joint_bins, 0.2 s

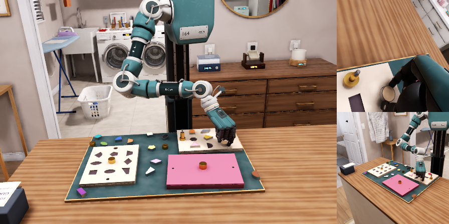R joints 26 29 -58 104 18 -62 34, 472 8 924, -1 0 -100, 89 46 -1, 17, tips 16 22 125, 15 64 126, 7 45 63, -10 43 56, -22 42 51. Torso joints 883. Base. Camera 1405 -462 1495, -89 24 -39, 27 96 -4

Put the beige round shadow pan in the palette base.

128 128 128 128 128 128 128 52 128 126 128 128 130 128 128 128 128 128 128 128 128 128 128 128 128 128 128
